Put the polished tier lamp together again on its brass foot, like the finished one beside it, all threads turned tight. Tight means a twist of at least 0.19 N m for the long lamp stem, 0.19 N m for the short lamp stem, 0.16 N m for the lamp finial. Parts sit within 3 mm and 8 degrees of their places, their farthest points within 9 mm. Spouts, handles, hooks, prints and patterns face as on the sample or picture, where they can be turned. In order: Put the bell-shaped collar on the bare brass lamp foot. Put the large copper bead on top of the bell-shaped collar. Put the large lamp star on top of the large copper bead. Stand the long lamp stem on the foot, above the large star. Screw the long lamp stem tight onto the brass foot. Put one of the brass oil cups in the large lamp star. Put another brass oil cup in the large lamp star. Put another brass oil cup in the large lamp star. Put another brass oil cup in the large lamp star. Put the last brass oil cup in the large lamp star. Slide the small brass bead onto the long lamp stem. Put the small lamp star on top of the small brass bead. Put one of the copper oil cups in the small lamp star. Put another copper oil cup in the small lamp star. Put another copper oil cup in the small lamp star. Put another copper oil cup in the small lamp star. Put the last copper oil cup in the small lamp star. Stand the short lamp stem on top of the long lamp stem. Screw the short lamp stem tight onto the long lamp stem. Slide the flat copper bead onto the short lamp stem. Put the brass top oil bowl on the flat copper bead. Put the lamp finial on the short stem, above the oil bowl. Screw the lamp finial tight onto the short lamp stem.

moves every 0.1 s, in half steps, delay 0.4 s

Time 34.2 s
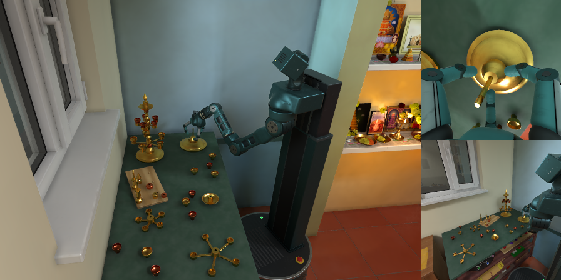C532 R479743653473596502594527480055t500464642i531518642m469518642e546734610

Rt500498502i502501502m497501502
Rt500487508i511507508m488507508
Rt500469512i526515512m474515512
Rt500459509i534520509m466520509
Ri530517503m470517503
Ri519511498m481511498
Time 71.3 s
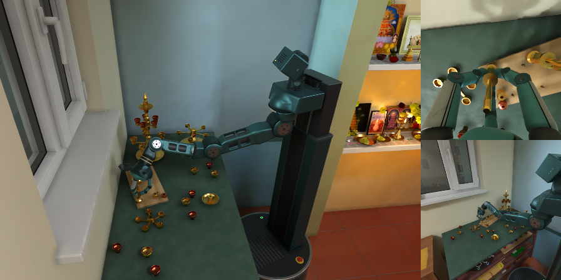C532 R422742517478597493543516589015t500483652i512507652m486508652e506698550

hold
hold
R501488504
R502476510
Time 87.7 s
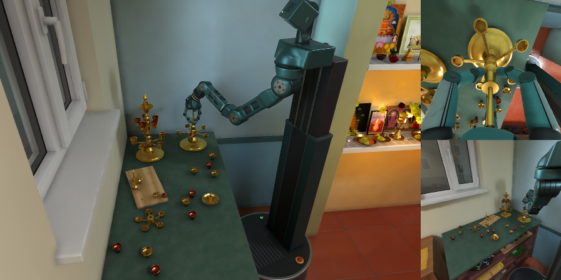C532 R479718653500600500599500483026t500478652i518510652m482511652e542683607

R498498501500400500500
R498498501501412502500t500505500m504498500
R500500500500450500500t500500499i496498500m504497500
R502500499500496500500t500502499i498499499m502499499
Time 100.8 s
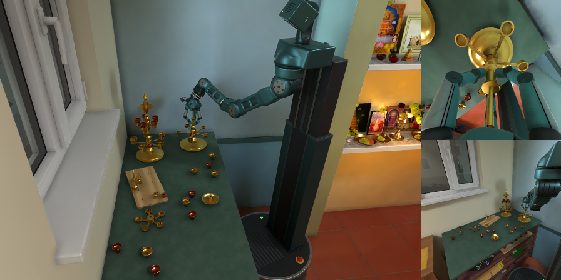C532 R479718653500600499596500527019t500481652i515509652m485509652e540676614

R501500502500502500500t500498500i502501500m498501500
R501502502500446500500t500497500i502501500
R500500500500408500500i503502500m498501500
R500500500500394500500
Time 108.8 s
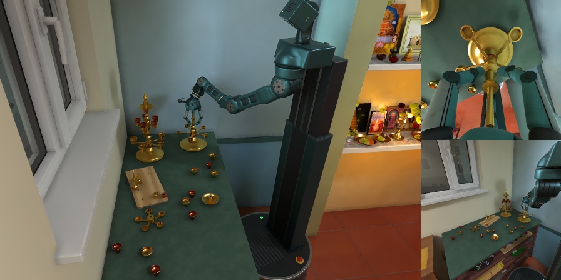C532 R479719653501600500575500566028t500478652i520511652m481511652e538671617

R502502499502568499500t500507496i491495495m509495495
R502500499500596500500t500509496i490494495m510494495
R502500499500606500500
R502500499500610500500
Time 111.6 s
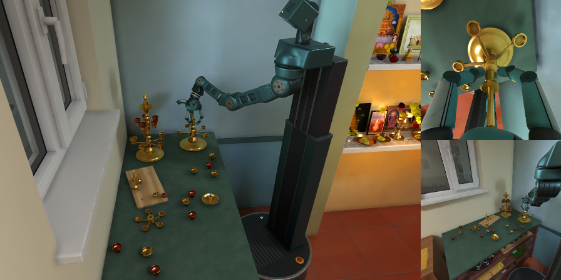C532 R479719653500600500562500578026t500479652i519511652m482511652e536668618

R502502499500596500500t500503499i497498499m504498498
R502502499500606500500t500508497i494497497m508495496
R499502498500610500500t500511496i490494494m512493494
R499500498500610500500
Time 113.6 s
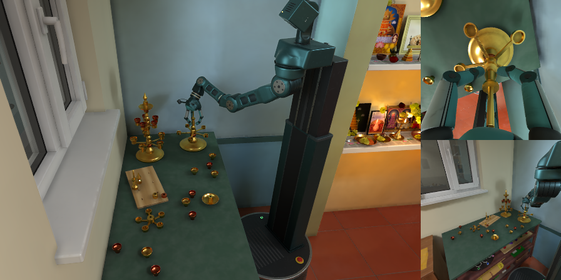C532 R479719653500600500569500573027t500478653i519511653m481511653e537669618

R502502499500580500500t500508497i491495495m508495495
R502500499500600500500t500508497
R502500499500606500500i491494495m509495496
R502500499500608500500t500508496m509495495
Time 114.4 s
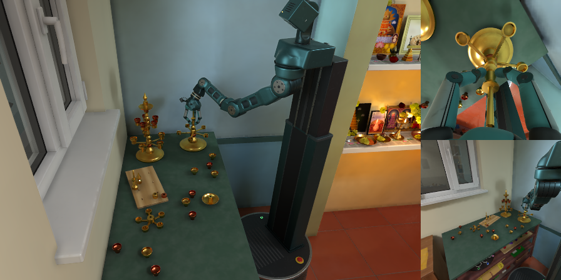C532 R479719653501600500595500532019t500481652i515509652m485509652e539675614

R500500500502518499500t500498500i502501500m499501500
R501502502501462497500t500497500i502501500m498501500
R500502500499418498500t500496500i503502500m497502500
R500500500498396501500
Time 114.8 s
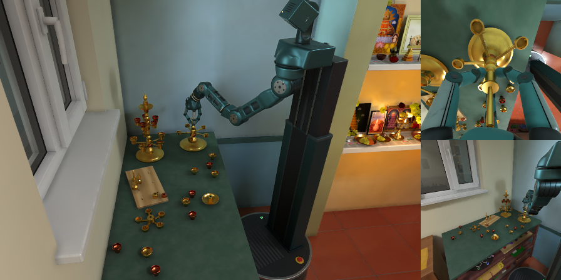C532 R479719653500600499591500459022t500480652i516509652m484509652e542683606

R500498500499390503500t500499500i503501500
R500498500501390502500
R500498500500392500500t500502500i498499500m502499500
R498498501498398501500t500505500i496498500m504498500
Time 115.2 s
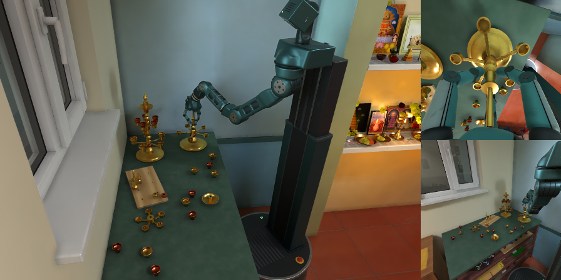C532 R479719653501600500600499492028t500477652i518511652m481511652e542682608

R498498501498404501500t500505500
R500500500500430500500t500505500i496498500m504498500
Rt500500499i496498500m504498500
R502500499500516500500t500503498i496498498m504498498
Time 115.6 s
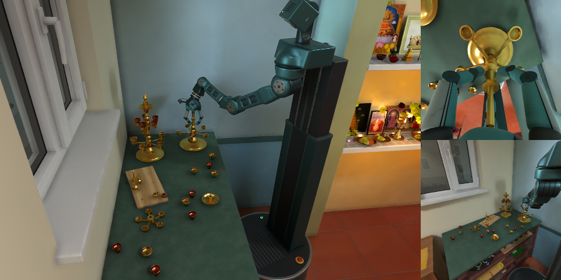C532 R479719653501600500576499565029t500477652i519511652m481511652e538672616

R502500499500562500500t500506497i492496496m507496496
R500502500500590500500t500509496i490494494m510494494
R500500500500604500500
R502500499500608500500t500508497m509495495
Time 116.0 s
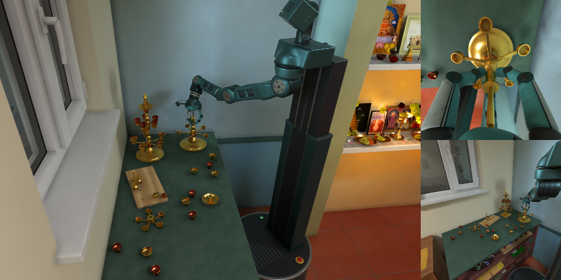C532 R479719653501600500546500589022t500480652i516509653m484509653e532659622

R502500499500610500500
R500500500500608500500t500505498i495497497m505497497
R500500500502608499500t500501500i499499500m501499500
R500500500503592501500t500499500i501500500m499500500
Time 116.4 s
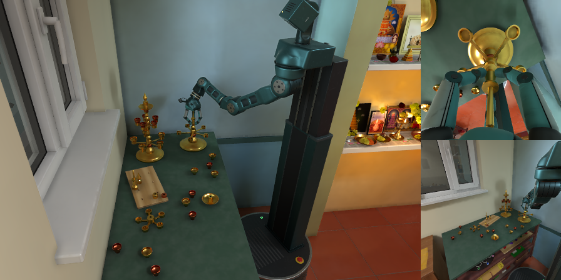C532 R479719653501600500590500543019t500481652i515509652m485509652e538673616

Rt500498500i501501500m499501500
R501502502500512500500t500498500i502501500m499501500
Rt500497500i502501500m498501500
R500500500t500498500i502501500
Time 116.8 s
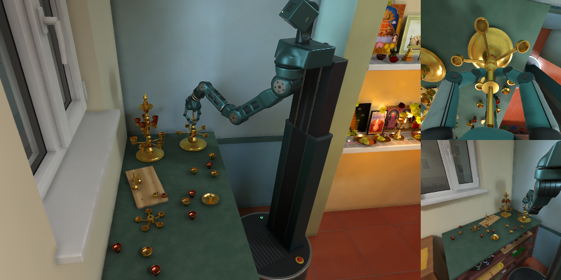C532 R479719653500600500595500468021t500481652i516509652m484509652e542682607

Rt500499500
hold
R499500498500482500500i502501500m499501500
R501500497500442500500t500499500m498501500
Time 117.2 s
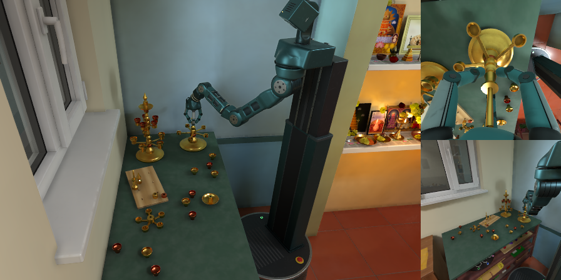C532 R479719654500600500590500456026t500478652i518510652m482511652e542684605

R502500499500408500500i502501500
R501500502500394500500
R499500503500392500500
R498498501498392501500
R500498500498396501500t500504500i497498500m504498500
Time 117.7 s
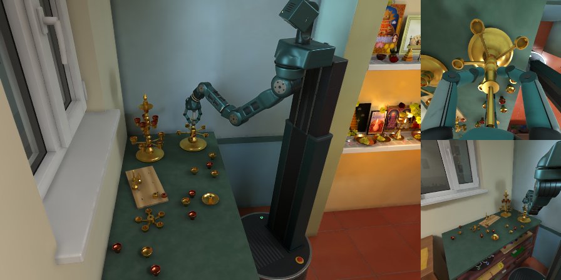C532 R479719653500600500596500473028t500477652i519511652m481511652e542683606

R500498500498402501500i496498500
R498500501500412500500t500504500m504498500
R498500501501444502500t500504500i496498500m504498500
R502500499500486500500t500499500i496498500m504498500
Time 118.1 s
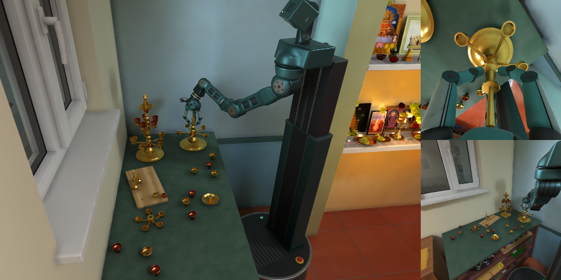C532 R479719653501600500588499548031t500477652i520512652m480512652e539674615

R502500499500536500500t500501500i499500500m501499500
R502502499500576500500t500504498i496497497m505497497
R502502499500598500500t500507497i493496495m508495495
R502502499500606500500t500507497i492495496m509495495
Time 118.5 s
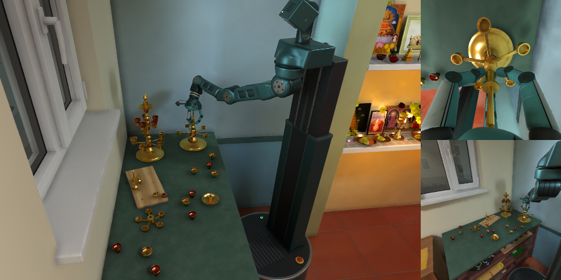C532 R479719653500600500546500589022t500480652i517510652m483510653e533659622

R500500500500608500500t500508497i491495496
R500500500500608500500
R500500500500610500500t500503498i497498498m504498498
R500500500502608499500t500499500i501500500m499500500
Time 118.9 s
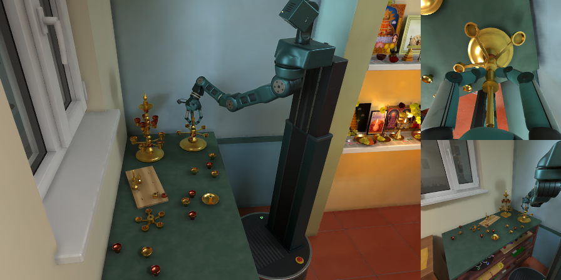C532 R479719653500600500579500561020t500481652i515509652m485509652e538671617

R500500500502576499500t500499500i501501500
R500500500501530502500t500498500i502501500m499501500
R500502500500472500500t500498500i502501500m498501500
R501502502499424498500t500497500i503502500
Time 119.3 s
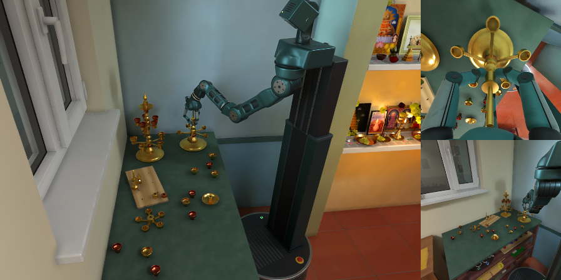C532 R479719653500600499599500488019t500481652i515509651m485509652e542682608

R500500500500398500500t500498500i502501500m498501500
R500498500501392502500i502501500m497501500
R500500500500392500500i502501501
R498500501498392501500i501501501m501500500
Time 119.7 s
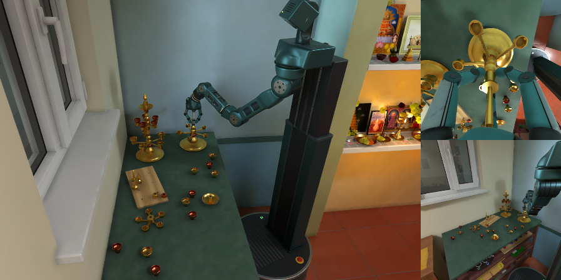C532 R479719653500600500593500464024t500479652i517510651m483510652e542684606

R498498501498396501500t500504500i498499501m504498500
R500498500500404500500i496498500
R500498500500424500500t500504500m504498500
R499500498498460501500t500499500i496497500m504498500
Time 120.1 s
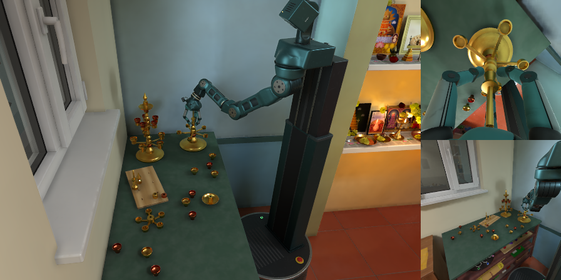C532 R479719653501600500593499537029t500477652i519511652m480511652e540676614

R500500500500506500500t500501499i499499499m501499499
R500500500500554500500t500504498i495497497m505497497
R500502500500586500500t500508497i491495495m509495495
R502500499500602500500
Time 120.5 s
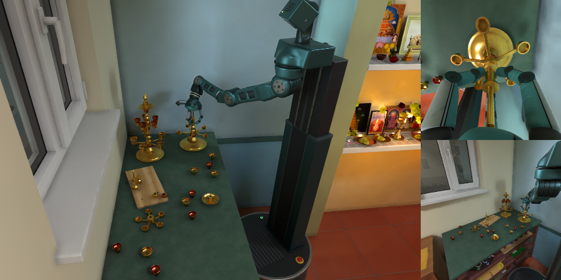C532 R479719653500600500549500587023t500480652i517510652m484509652e533661621

R501500497500606500500m509495496
R499500498500608500500t500508497i492495496m509495495
R500502500500610500500t500506498i494497497m506496497
R500502500502610499500t500501499i498499499m502499499
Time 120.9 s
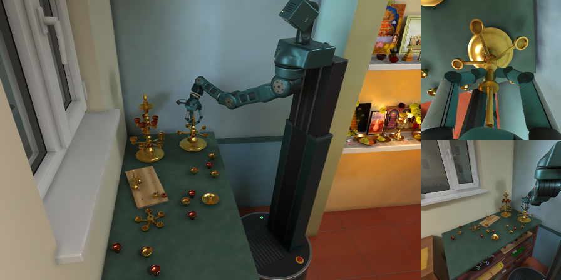C532 R479719654501600500572500570020t500481652i515509651m485509652e536668618

R500502500502600499500t500499500i501501500m499500500
R498502501500560500500t500498500i502501500m498501500
R498504501500518500500t500498500i503502500m498501500
Rt500497500m498501500
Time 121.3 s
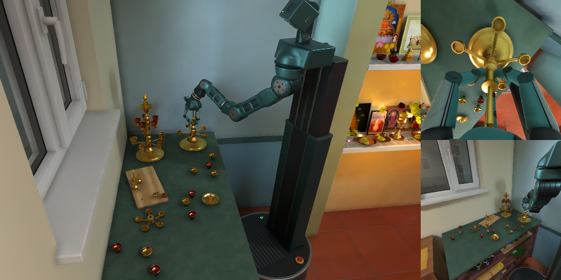C532 R479719653500600499600500500019t500481652i515508651m486508651e542681610

Rt500499500
R499500498
R499500498
hold
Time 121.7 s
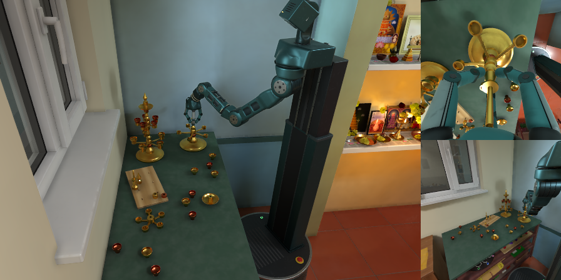C532 R479719653500600500590500456023t500479652i516509651m483510652e542684605

Rt500499500i502501501m498501500
Ri503501501
Rm498501500
R500500500500490500500m498501501
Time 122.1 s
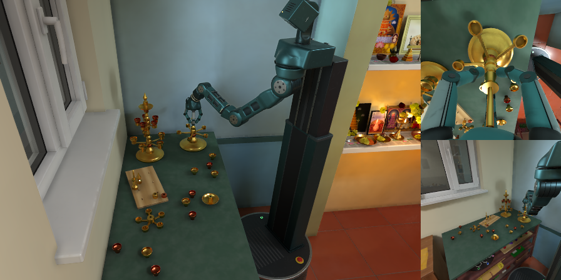C532 R479719653500600500590500456026t500478652i518510651m482510652e541684605

R500500500500452500500
R500500500500412500500t500499501
R501498502500394500500
R501498502498392501500
R500498500498392501500
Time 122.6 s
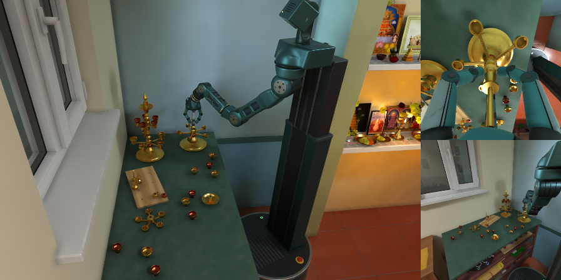C532 R479719653500600500593500462030t500477652i520512652m480512652e542684605

R500500500501394502500t500504500i498499501m503498500
R498500501501400502500t500506500i497498501m505497500
R498500501498406501500t500506500
R500498500498438501500t500506500i495497500m505497500
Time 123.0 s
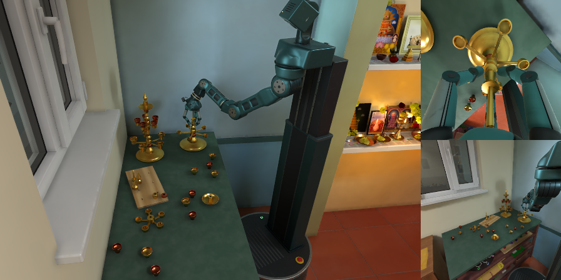C532 R479719653501600500594499535031t500476653i520512652m479512653e540678612

R502498499500476500500t500502499i498499499m502499499
R502500499502526499500t500505497i494497497m506496497
R502500499500568500500t500508495i490494494m510494494
R503500501500596500500t500509496
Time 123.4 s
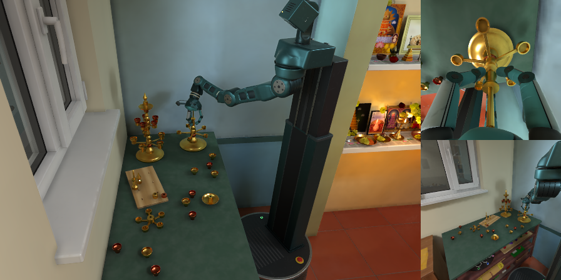C532 R479719653500600500549500587023t500480653i518510653m483510653e534662620

R503500501500606500500t500509496m510494495
R501500502500608500500i490494495
R501502502500610500500i491495496m508495496
R501502502500610500500t500505498i495497498m504498498
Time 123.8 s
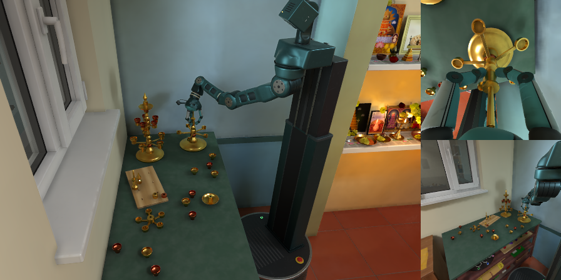C532 R479719653500600500570500571020t500481652i516509652m485509652e535666619

R501502502502610499500t500499500i501500500m501500500
R500502500502584499500i502501500m499500500
Rt500499500m499501500
R501504502500486500500t500498499i503502500m498501499
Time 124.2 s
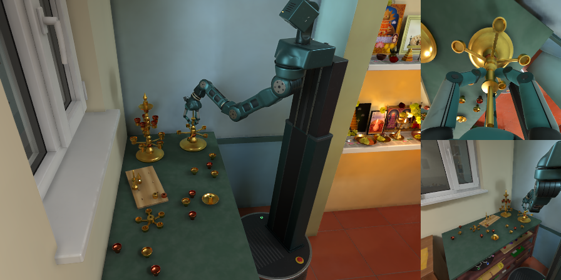C532 R479719653500600499600500501019t500481652i515509652m486508652e541679611

R500504500499434498500t500497499i503502500
R500502500499402498500t500496500m497502500
R500500500500392500500m498501500
R500498500501392502500t500499501i501501501m498501501
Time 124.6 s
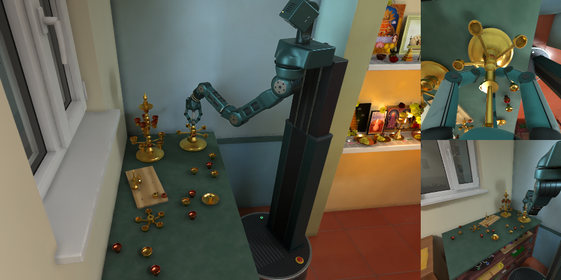C532 R479719653500600500591500457022t500479653i516509652m484509652e542684605

R498498501499392503500i501501501m498501501
R498498501498396501500t500505500i497498501m503499501
R498500501500402500500t500506499
R500500500500416500500t500506500i495497500m504498500
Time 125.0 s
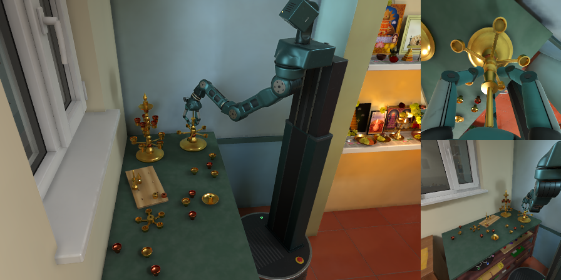C532 R479719653501600500597499524029t500476652i519511652m481511652e541679611

R500498500500452500500t500503500i495497500m505497500
R502498499500496500500t500502499i496498498m504498498
R502500499500546500500t500506497i493496496m507496496
R502502499500580500500t500509495i489494493m511494493
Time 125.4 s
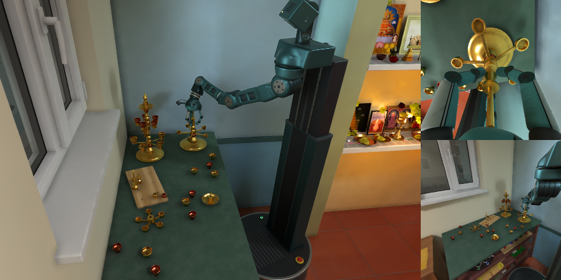C532 R479719653500600500556500583024t500480652i517510653m483510653e535665619

R502500499500600500500m510494495
R502500499500606500500i490494495m508495496
R500500500500610500500
R500500500500610500500t500507497i493496496m506496497
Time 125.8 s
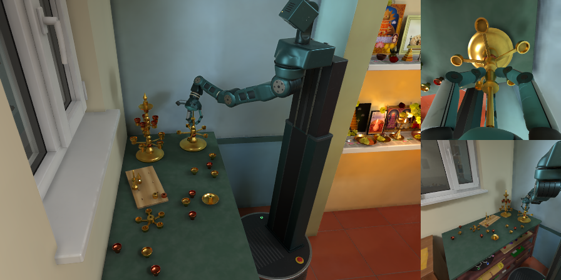C532 R479719653501600500563500578020t500480652i516509652m484509652e534663620

R500502500500610500500t500502499i498498499m502498499
R500502500500606500500t500499500i501500500m500500499
R500502500502568499500t500499500i502501500m499500500
R498504501502524499500t500498500i503502501m499501500
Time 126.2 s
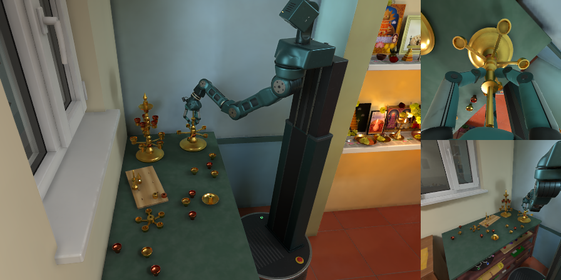C532 R479719653501600500599500513019t500481652i515508652m485508651e541678612

Rt500497500i503502500m498501500
R500502500
Rt500499500m499501500
hold
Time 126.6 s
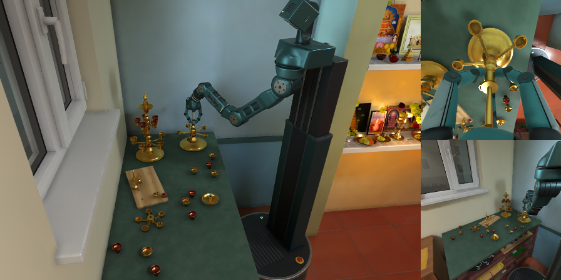C532 R479719653500600500590500456022t500479652i516509651m484509652e542684605

R499500498
hold
Ri502501500m499501500
Rm498501500
R500500500500494500500t500499501i502501501m498501501
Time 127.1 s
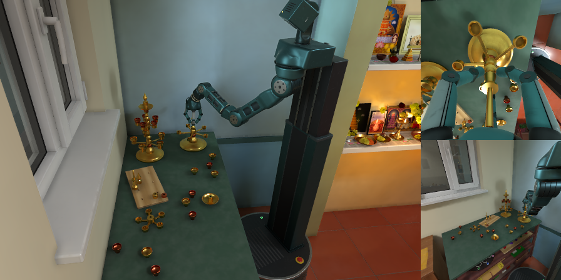C532 R479719653500600500590500456027t500477652i518511652m482511652e542684605

R500500500500458500500
R500500500500416500500
R501500502498392501500
R501500502498388501500t500503500i498499500m502499500
R501498502499388503500t500506500i496497500m505497500
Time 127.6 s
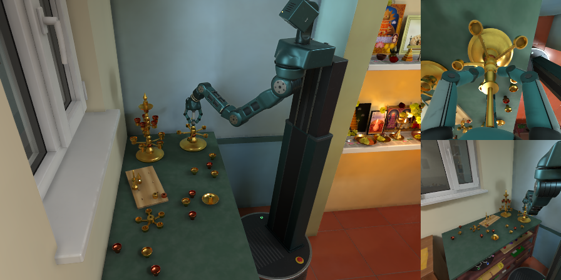C532 R479719653500600500592500461030t500476652i520512652m480512652e542684605

R498498501501392502500t500506500
R497498499500428500500t500501500i495497500m505497500
R499498498500470500500t500503499i498499500m502499500
R502498499500496500500t500512494i488493493m513492492
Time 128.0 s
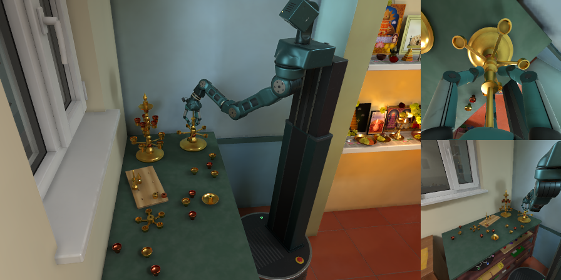C532 R479719653501600500594499535029t500477653i520511653m480511653e541678612

R502500499500506500500t500521490i477487485m523487485
R500504500500514500500t500521489i476486484m523487484
R500506500500524500500t500521489i476486484m523487484
R500506500500544500500t500522488i474485482m525486483
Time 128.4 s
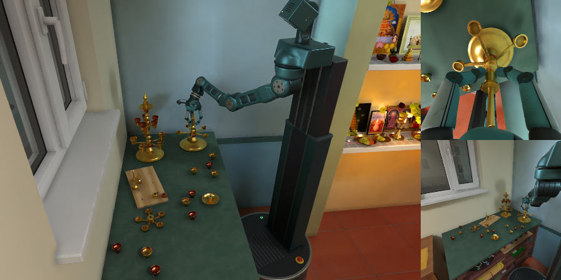C532 R479719653500600500571500571022t500480653i517510653m484509653e536668618

R500506500500560500500t500525485i470483478m529484479
R500506500500570500500t500528483i467481474m532482475
R501506502500570500500t500529482i466480472m533481473
R501506502500548500500t500530481i465480471m534481472
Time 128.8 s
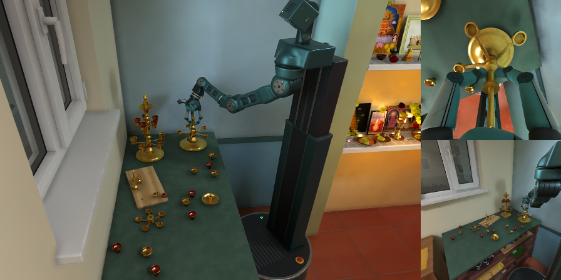C532 R479720653500600500579500561018t500482652i516509652m486508651e537670617

R503504501500522500500
Ri465480471m535481472
hold
hold
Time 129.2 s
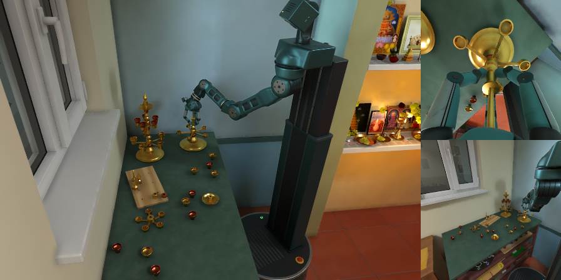C532 R479720653500600500598500521018t500483652i515509651m486508651e541678612

R501498502t500518491i478488487m521488487
R501494502t500502499i498499499m502499499
Rt500499500i501500500m499500500
Rt500499500m499501500
R500498500t500499499i501501499m499501499
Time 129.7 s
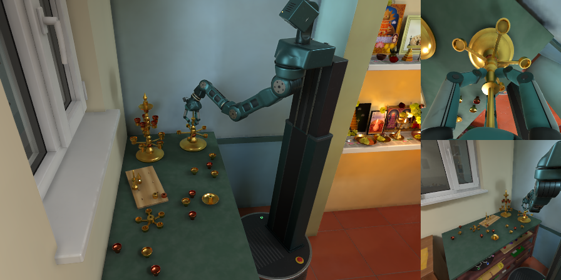C532 R479720653500600500598500517018t500483652i515509651m486508651e541679611

Rt500498499i502501499m499501499
Rt500492499i507504500m493504500
Rt500491500i508505501m491505501
hold
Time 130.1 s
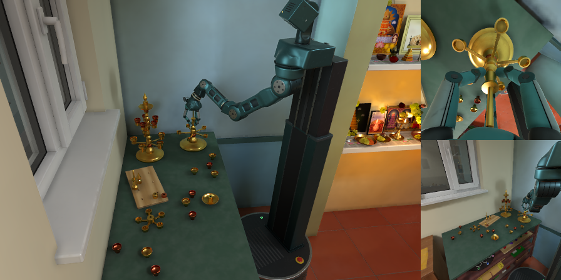C532 R479719653500600500599500516023t500480653i517510652m484510652e541679611

hold
R501482497t500497500i503502500m497502500
R502460499t500496500i505503500m496502500
R500430500
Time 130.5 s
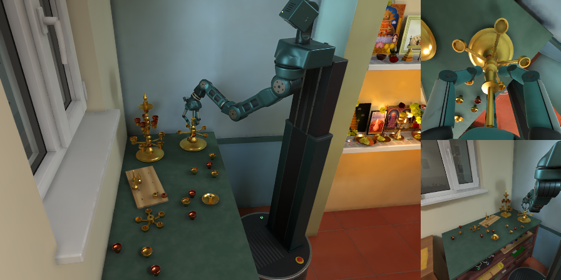C532 R479719653500600500599500515038t500472652i523513652m477513652e541679611

R500410500
R500398500
R499398498
R496410484499498498500
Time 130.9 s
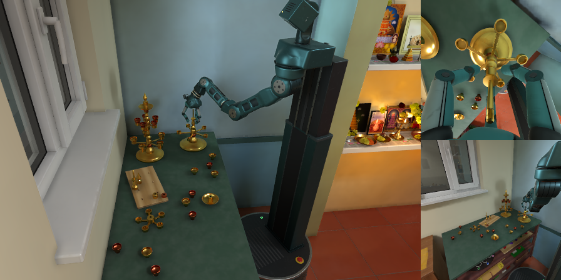C532 R479714653500600500599500515047t500468652i528516652m473516652e541678612

R491432467499494498500
R486460441500488500500
R481486419500484500500
R486510403499480498500
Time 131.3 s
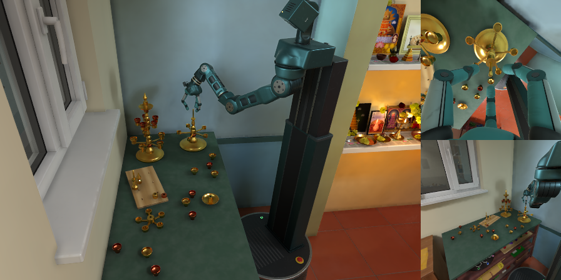C532 R479693653500600500599500515051t500466652i530517652m471517652e537671616

R490526397499478498500
R498540396500480500500
R506548399498480501500
R514552404498480501500
